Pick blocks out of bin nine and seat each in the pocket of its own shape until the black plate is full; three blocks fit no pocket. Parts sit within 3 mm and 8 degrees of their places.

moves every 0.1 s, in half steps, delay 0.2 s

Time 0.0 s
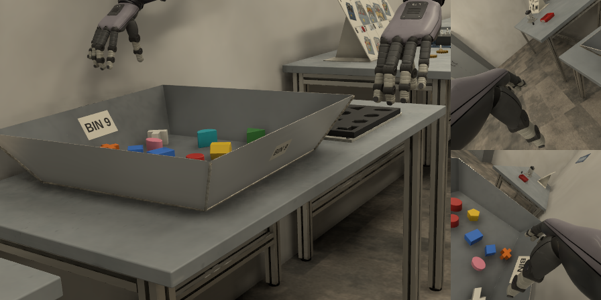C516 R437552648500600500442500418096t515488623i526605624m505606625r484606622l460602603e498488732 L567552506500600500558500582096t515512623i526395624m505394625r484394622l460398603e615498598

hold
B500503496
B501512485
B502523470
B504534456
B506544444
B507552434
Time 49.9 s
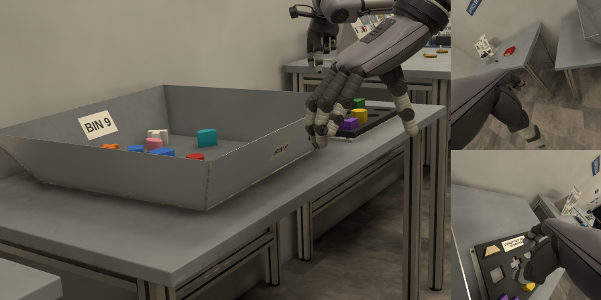C516 R556566677501600501499499600060t515509624i524584626m505584625r489540566l473538559e638521652 L539552442500600500600500510096t515512623i526395624m505394625r484394622l460398603e640526453

B554496530
B561496534
B564496536
B568496538
B567496538
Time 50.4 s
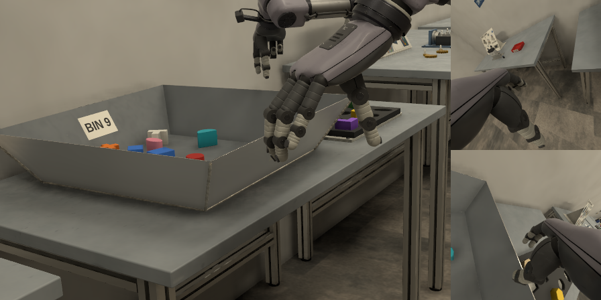C516 R517565666500600502490498599060t515509624i524584626m505584625r489540566l473538559e602521649 L524552430500600500598500520096t515512623i526395624m505394625r484394622l460398603e624526451

B566497537
B562497535
B559496533
B551496529
B542497524
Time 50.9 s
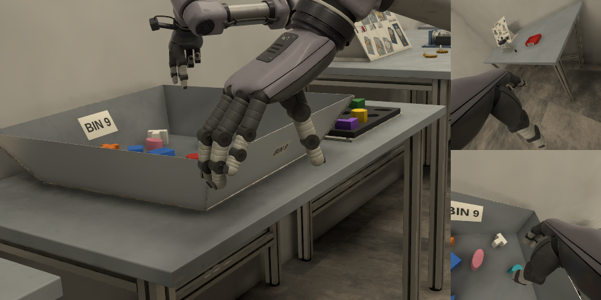C516 R466566643500600502476499597060t515509624i524584626m505584625r489540566l473538559e552521638 L507552410500600500594500533096t515512623i526395624m505394625r484394622l460398603e603526445

B534498520
B524498513
B513499507
hold
hold
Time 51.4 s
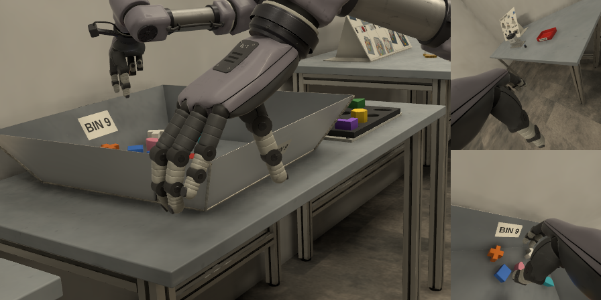C516 R437566626500600501468499595060t515509624i524584626m505584625r489540566l473538559e523521629 L497552397500600500591500541096t515512623i526395624m505394625r484394622l460398603e590526441

hold
hold
hold
hold
R494518505500516500500
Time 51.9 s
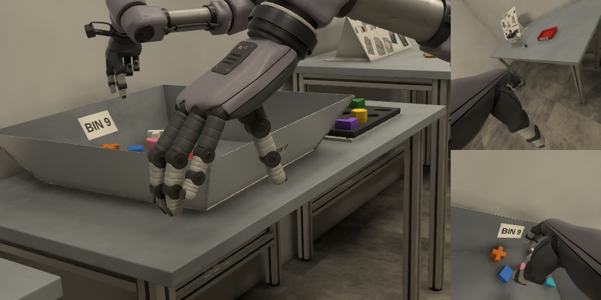C516 R436566625500600501467499594060t515509624i524584626m505584625r489540566l473538559e523521629 L497552397500600500591500541096t515512623i526395624m505394625r484394622l460398603e590526441

R484538512500534500500
R474554516500546500500
R472562520500554500500
R474566521498558501500
R474564519498556501500
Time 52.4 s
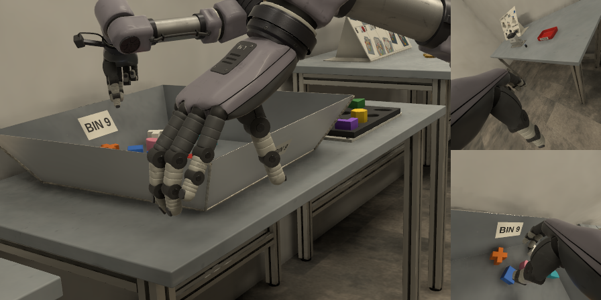C516 R433573627500600501488499599060t515509624i524584626m505584625r489540566l473538559e517525621 L497552397500600500591500541096t515512623i526395624m505394625r484394622l460398603e589526441

R477554516500548500500
R482540513501536502500
R490522507501520502500
hold
hold
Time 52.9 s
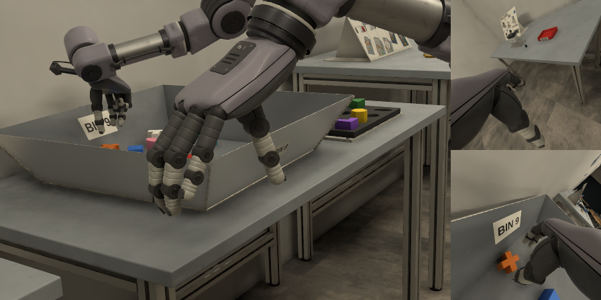C516 R427588632500600499533501594060t515509624i524584626m505584625r489540566l473538559e499524607 L497552397500600500591500541096t515512623i526395624m505394625r484394622l460398603e589526441

hold
hold
R501500502
R502498503
hold
hold
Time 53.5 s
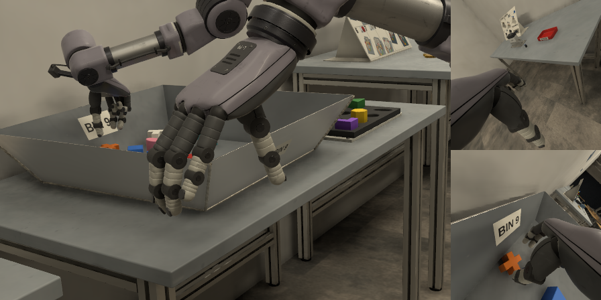C516 R426589632500600500536500593060t515509624i524584626m505584625r489540566l473538559e498524606 L497552397500600500591500541096t515512623i526395624m505394625r484394622l460398603e589526441

hold
R502528499t500501500i500499500m500498500
R502554499t500504500i500496500m500495500
R500562497
R498550497500498500500t500504500i500496500m500495500
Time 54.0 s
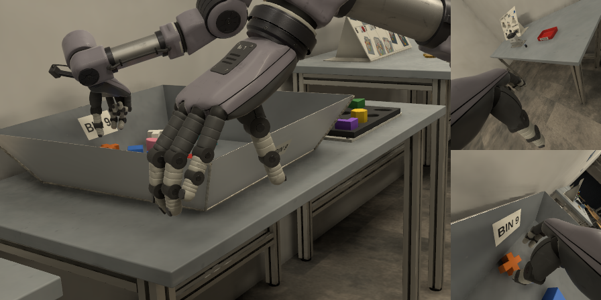C516 R427593633500600500536500593059t515510625i524584626m505583625r489540566l473538559e497524603 L497552397500600500591500541096t515512623i526395624m505394625r484394622l460398603e589526441

R499528498t500504500i500495500m500495500
R500510500t500504500i500495500m500495500
Rt500504500i499494500m500495500
Rt500504500i499494500m500495500
R500500500t500504500i499494500m500495500
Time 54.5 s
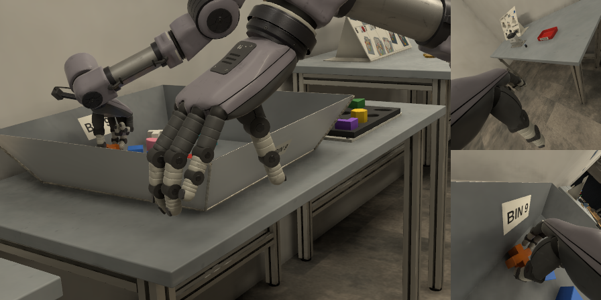C516 R427601632500600500535500594046t515516625i523577626m505576625r489540566l473538559e494523599 L497552397500600500591500541096t515512623i526395624m505394625r484394622l460398603e589526441

Rt500505500i499493500m500495500
Rt500505500i499493500m500495500
Rt500505500i499493500m500495500
Rt500499500i499493500m500500499
Rt500499500i499493500m500501500
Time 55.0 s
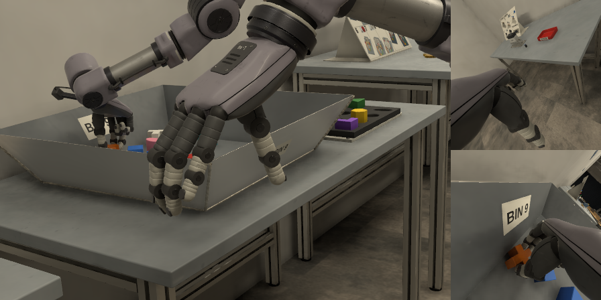C516 R427601633500600500535500594032t515521625i522567626m505569625r489540566l473538559e494523599 L497552397500600500591500541096t515512623i526395624m505394625r484394622l460398603e589526441

Rt501508499i500497499m500496499
Rt501515497i500497498m500494499r500500497l500500498
Rt501511498i500499499m500496499
Rt501510498i500497499m500495499r500500497l500500497
R500494500t501511498i500495499m500493498r500500497
